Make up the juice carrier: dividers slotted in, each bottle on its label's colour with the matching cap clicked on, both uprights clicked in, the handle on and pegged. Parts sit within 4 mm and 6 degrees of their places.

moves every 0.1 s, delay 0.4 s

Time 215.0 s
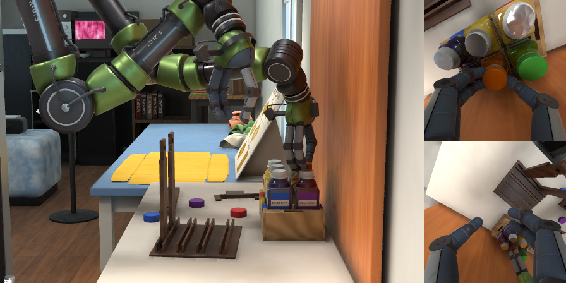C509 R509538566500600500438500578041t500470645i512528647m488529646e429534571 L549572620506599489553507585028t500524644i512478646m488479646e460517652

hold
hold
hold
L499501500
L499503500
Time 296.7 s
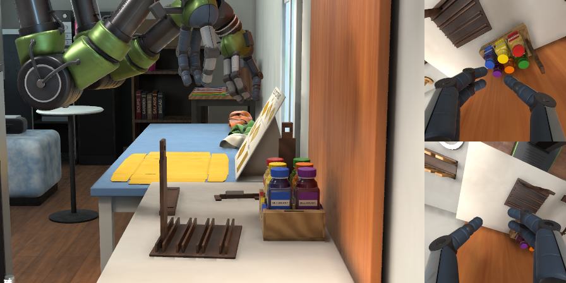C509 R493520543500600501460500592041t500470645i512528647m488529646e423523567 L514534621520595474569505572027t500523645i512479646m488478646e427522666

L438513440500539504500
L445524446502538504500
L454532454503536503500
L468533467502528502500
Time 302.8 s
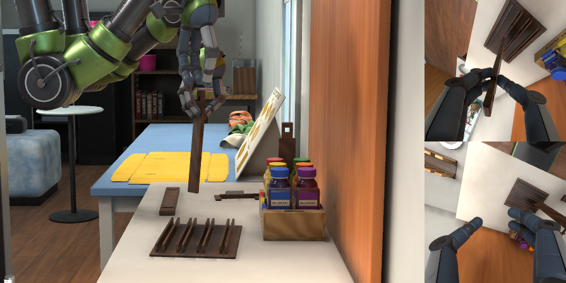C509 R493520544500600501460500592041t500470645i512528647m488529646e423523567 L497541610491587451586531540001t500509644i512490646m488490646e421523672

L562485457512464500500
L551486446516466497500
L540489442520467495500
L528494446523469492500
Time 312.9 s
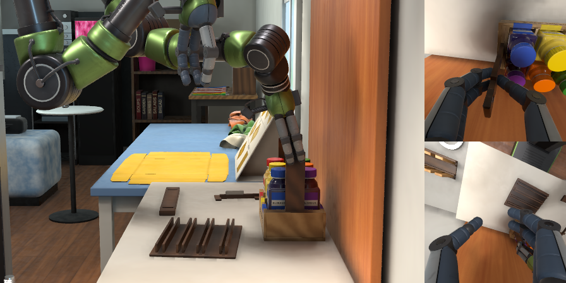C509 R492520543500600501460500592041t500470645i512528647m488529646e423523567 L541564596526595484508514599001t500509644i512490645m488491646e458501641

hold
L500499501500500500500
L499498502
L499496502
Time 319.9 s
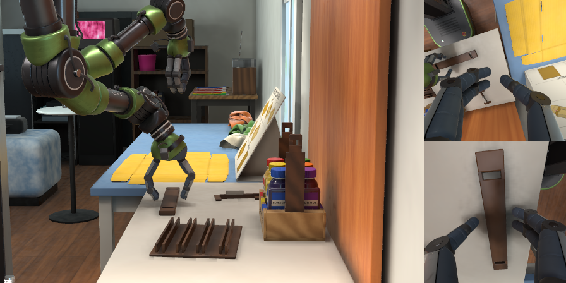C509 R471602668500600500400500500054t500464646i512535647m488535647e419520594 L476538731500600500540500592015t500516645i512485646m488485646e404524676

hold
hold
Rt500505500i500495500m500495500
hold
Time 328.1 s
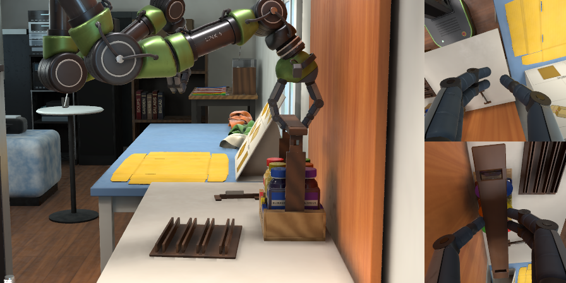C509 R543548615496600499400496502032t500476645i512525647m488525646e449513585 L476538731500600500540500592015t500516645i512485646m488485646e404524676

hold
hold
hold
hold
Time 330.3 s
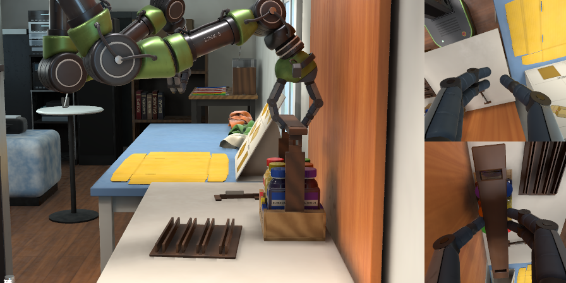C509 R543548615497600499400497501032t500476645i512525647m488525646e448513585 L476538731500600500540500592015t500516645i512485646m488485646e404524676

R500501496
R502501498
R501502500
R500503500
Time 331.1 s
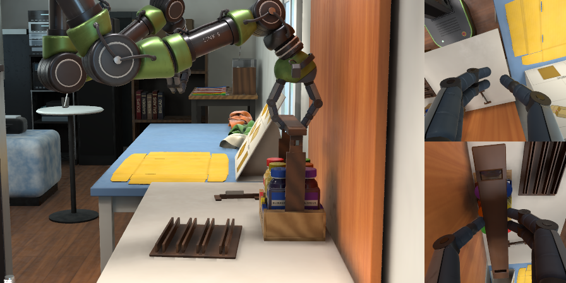C509 R542548614497600499400497501032t500476645i512525646m488525646e448513585 L476538731500600500540500592015t500516645i512485646m488485646e404524676

hold
hold
hold
R498496500
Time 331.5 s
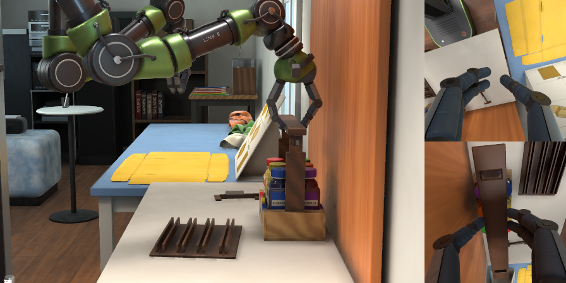C509 R542548614497600499400497501032t500476645i512525646m488525646e448513585 L476538731500600500540500592015t500516645i512485646m488485646e404524676

R498492500
R499490500
R499490499
R499493499
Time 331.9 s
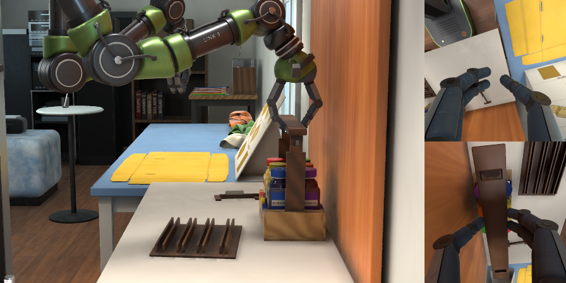C509 R542548614497600499400497501032t500476645i512525646m488525646e448513585 L476538731500600500540500592015t500516645i512485646m488485646e404524676

hold
R499497499
hold
hold
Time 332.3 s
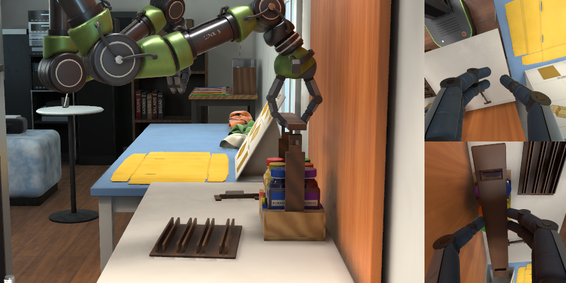C509 R542546614497600499400497501032t500476645i512525646m488525646e448513585 L476538731500600500540500592015t500516645i512485646m488485646e404524676

hold
hold
R499501499
R499503499500501500500t500519494i500481494m500481494
R499505499
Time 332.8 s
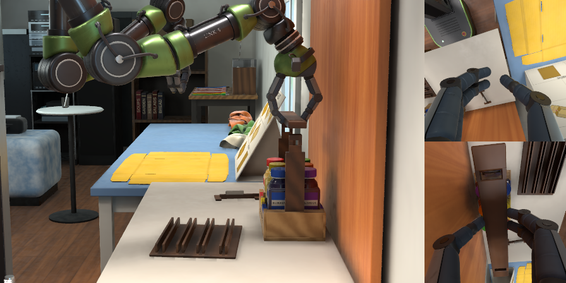C509 R542545614497600499400497501032t500476645i512525646m488525646e449513585 L476538731500600500540500592015t500516645i512485646m488485646e404524676

R498506499
R497505500
R497504500
R498502501
R500501502
R501500501
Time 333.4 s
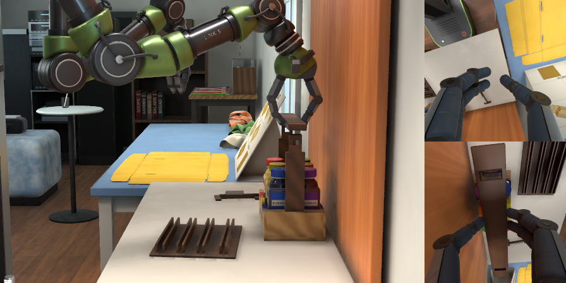C509 R542547614497600499400497501032t500475645i512525646m488524646e448513585 L476538731500600500540500592015t500516645i512485646m488485646e404524676

R502500499
R501500497
R500500496500501500500
R498500496
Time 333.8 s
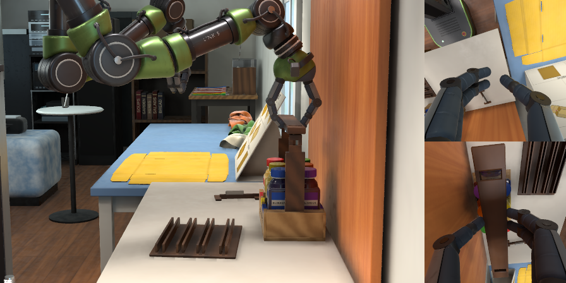C509 R542548615497600499400497502032t500475645i512525646m488524646e448513585 L476538731500600500540500592015t500516645i512485646m488485646e404524676

R496501497
R496501499
R496501501
R498501502
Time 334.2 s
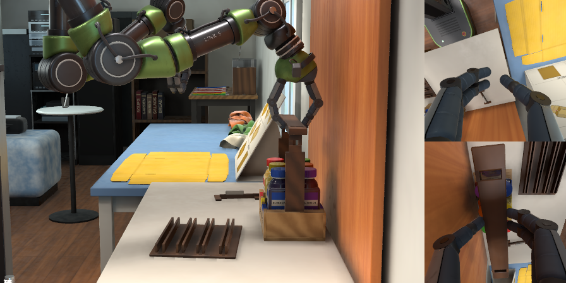C509 R543548614497600499400497502032t500475645i512525646m488524646e448513585 L476538731500600500540500592015t500516645i512485646m488485646e404524676

R500502503500499500500
R501502501
R502502500
R500503498
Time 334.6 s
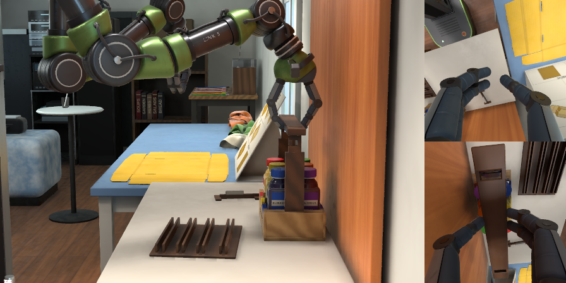C509 R542548614497600499400497502032t500475645i512525646m488524646e448513585 L476538731500600500540500592015t500516645i512485646m488485646e404524676

R499499499500500500500
hold
R498499500
hold
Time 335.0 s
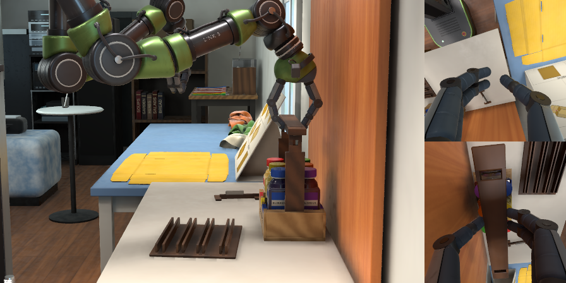C509 R543548615497600499400497502032t500475645i512525646m488524646e448513585 L476538731500600500540500592015t500516645i512485646m488485646e404524676

hold
hold
R499496499
R499493499
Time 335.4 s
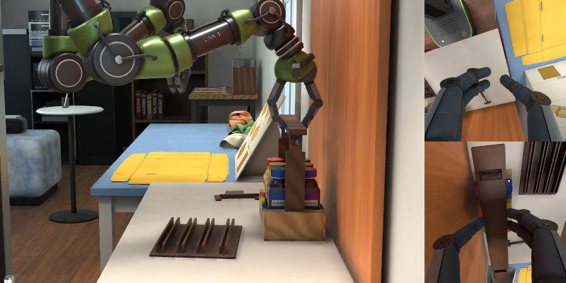C509 R542548615497600499400497502032t500475645i512525646m488524646e448513585 L476538731500600500540500592015t500516645i512485646m488485646e404524676

R499490499
R499490500
hold
hold
hold
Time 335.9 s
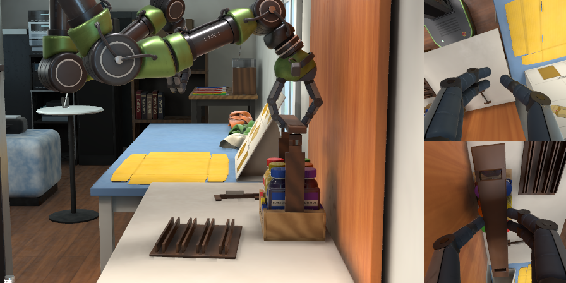C509 R542547615497600499400497502032t500475645i512525646m488524646e448513585 L476538731500600500540500592015t500516645i512485646m488485646e404524676

hold
R498499494502500499500
R497499490503501499500
R496500490504501499500
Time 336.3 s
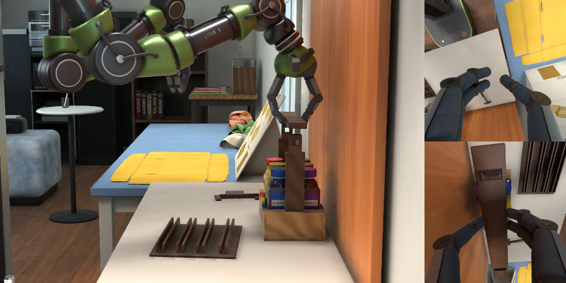C509 R542546615497600499400497502032t500475645i512525646m488524646e449513585 L476538731500600500540500592015t500516645i512485646m488485646e404524676

R497499493
hold
hold
hold
hold
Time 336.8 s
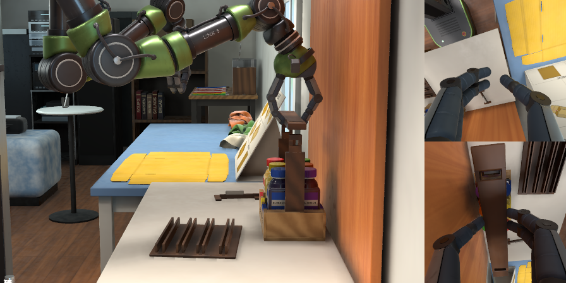C509 R542546613498600501400498502032t500475645i512525646m488524646e447514584 L476538731500600500540500592015t500516645i512485646m488485646e404524676

R499502499
R499504499
R499506499499499500500
R499506500
R498505500
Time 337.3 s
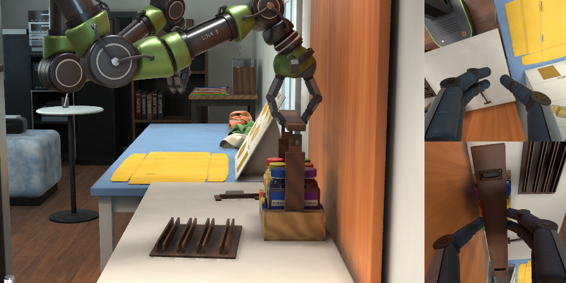C509 R542546612498600502400498503032t500475645i512524646m488524646e447514583 L476538731500600500540500592015t500516645i512485646m488485646e404524676

R497504500
R498502498
R499501497
R501500497
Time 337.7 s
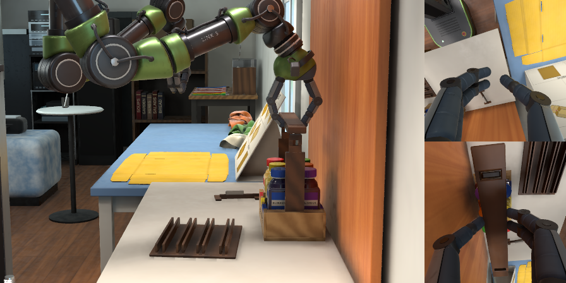C509 R542548612498600501400498502032t500475645i512524646m488524646e447514583 L476538731500600500540500592015t500516645i512485646m488485646e404524676

R502500499
R502500501
R501500503
R498500503501501499500
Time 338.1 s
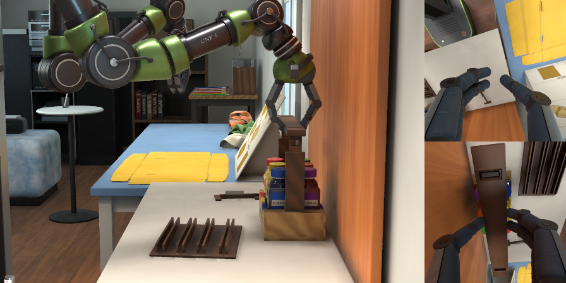C509 R542549612498600501400498502032t500475645i512524646m488524646e446514583 L476538731500600500540500592015t500516645i512485646m488485646e404524676

R496501502
R495501499
R496500497500500500500
R498500496
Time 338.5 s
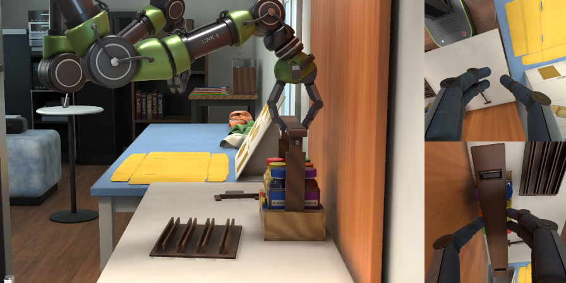C509 R542549613498600501400498502032t500475645i512525646m488524646e447514583 L476538731500600500540500592015t500516645i512485646m488485646e404524676

R501500496500499500500
R502500497
R502500499
R500501501
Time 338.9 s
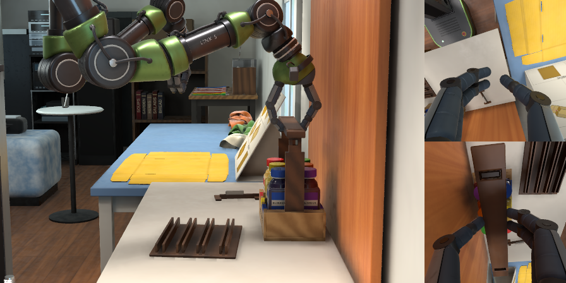C509 R541549613498600502400498502032t500475645i512524646m488524646e446514583 L476538731500600500540500592015t500516645i512485646m488485646e404524676

R498502501
R498504501
R498505500
R498506500
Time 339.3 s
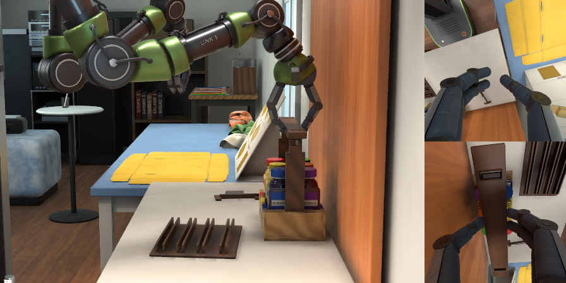C509 R542550612498600502400498502032t500475645i512524646m488524646e446514583 L476538731500600500540500592015t500516645i512485646m488485646e404524676

R499507499
R499507499
R499507499
R499507499
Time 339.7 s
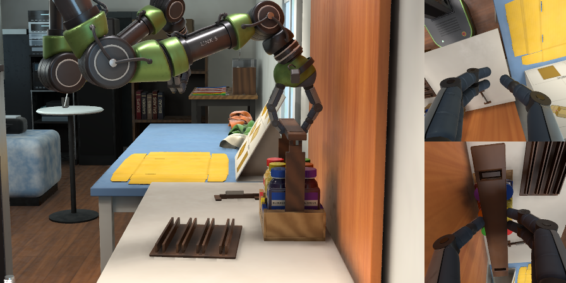C509 R542551613498600502400498502032t500475645i512524646m488524646e446514583 L476538731500600500540500592015t500516645i512485646m488485646e404524676

R499507499
R499507499
R499506499
R499506499
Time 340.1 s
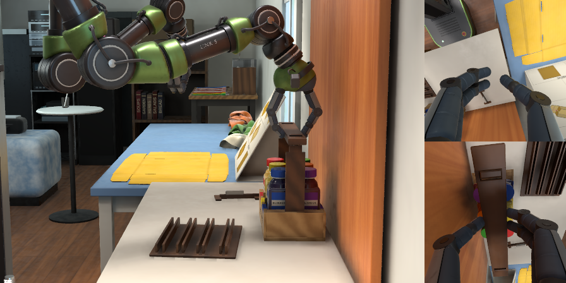C509 R542553612498600502400498502032t500475645i512524646m488524646e446515583 L476538731500600500540500592015t500516645i512485646m488485646e404524676

R498506499
R498507499
R499507500
R499505500
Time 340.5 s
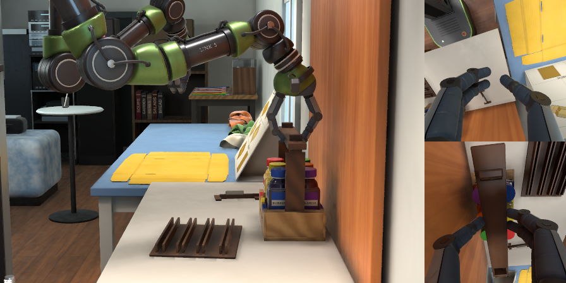C509 R542556612498600502400498502032t500475645i512524646m488524646e445515583 L476538731500600500540500592015t500516645i512485646m488485646e404524676

hold
hold
hold
R499501499t500510497i500491497m500491497 L504506493499498500500t500506500i500494500m500494500
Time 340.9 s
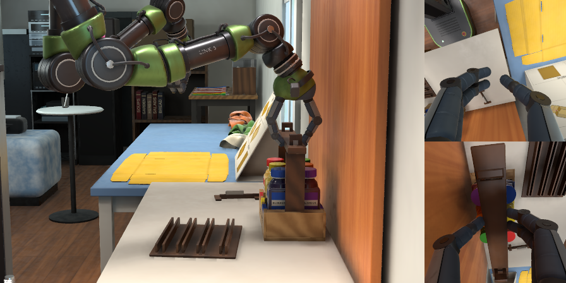C509 R542558612498600502400498502032t500475645i512524646m488524646e445515582 L476538731500600500540500592015t500516645i512485646m488485646e404524676

R500500499t500499500i500499500m500499500 L509514487499496500500
Rt500499500i500501500m500501500 L519526477499493499500
R499498499t500498500i500503500m500503500 L527536469500491498500
R499489499t500498500i500503500m500503500 L533544460500491497500
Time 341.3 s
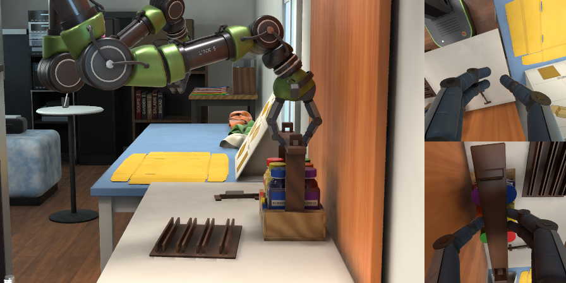C509 R542558613499600502400499502032t500475645i512524646m488524646e445515583 L476538731500600500540500592015t500517645i512484646m488484646e404524676

R499479498t500498500 L536548454500491497500
R497471492498502500500t500498500 L538549450498492497500
R494468482496504499500 L540548449497492498500
R488468463497508497500 L543547450495491499500
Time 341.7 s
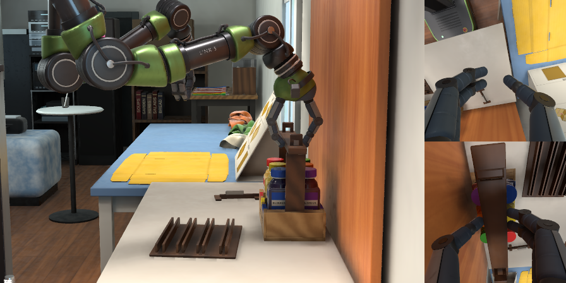C509 R542558613498600502400498502037t500473645i512527647m488527647e445515583 L482546724501600499533500594026t500522645i512479646m488479646e403524676

R483471445500511495500 L545547451495489500500
R478483431503512495500 L546549453495487502500
R477497425504512497500 L545551456495485504500
R478513429503511500500 L540553463496482505500
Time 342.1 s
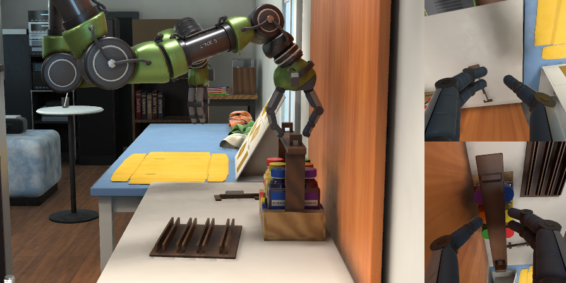C509 R542550610499600500400499504041t500471646i512528647m488528647e445515582 L494561710503600498525501597026t500522645i512479646m488479646e406524678

R482524438502511503500 L533552471497481506500
R487525456500510505500 L522545481499483505500
R491520472499508504500 L512534489499488504500
R494512485498505503500 L505521495500493502500
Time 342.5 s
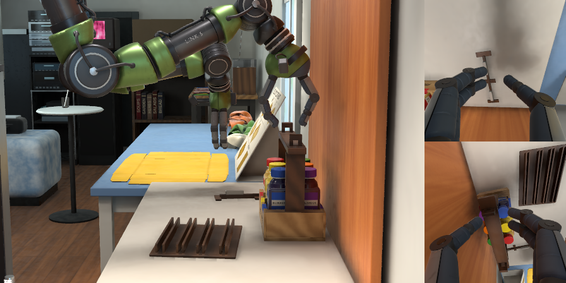C509 R536545590504600502401503516041t500470646i512528647m488528647e436520574 L508577695501600493511507599026t500522645i512479646m488479646e422523679

hold
hold
hold
hold
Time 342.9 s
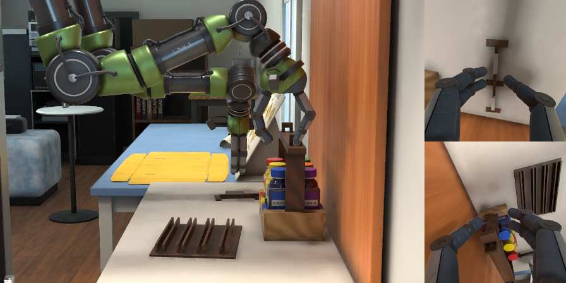C509 R532552576500600503403499526041t500470646i512528647m488528647e432521571 L516590689497600491494509599026t500522645i512479646m488479646e433521678

L499499500
hold
hold
R499499501
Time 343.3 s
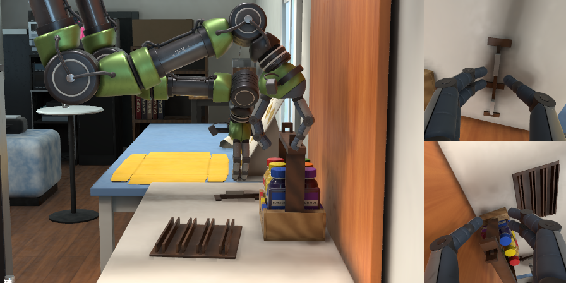C509 R532553575499600502404499527041t500470646i512528647m488528647e432521571 L516592689497600491492508599026t500522645i512479646m488479646e434521678

L498499501
R499500501
hold
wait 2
R499499500 L499509499
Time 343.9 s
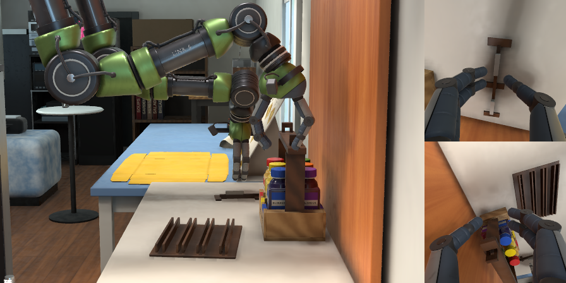C509 R532553575499600501404499527041t500470646i512528647m488528647e432521571 L516592689497600491492508599026t500522645i512479646m488479646e433521678

L499518499
L499525499500500501500
L499526499
L499522499
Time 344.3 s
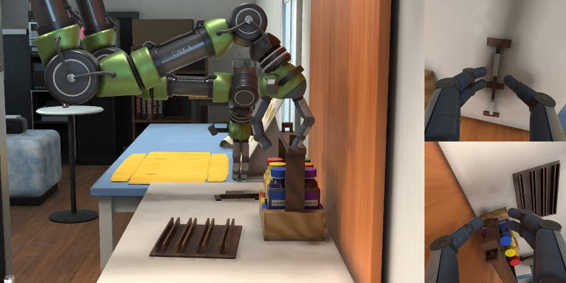C509 R532553575499600501404499527041t500470646i512528647m488528647e432521571 L516592689497600491492508599026t500522645i512479646m488479646e433521678

L499516500
L499509500
hold
hold
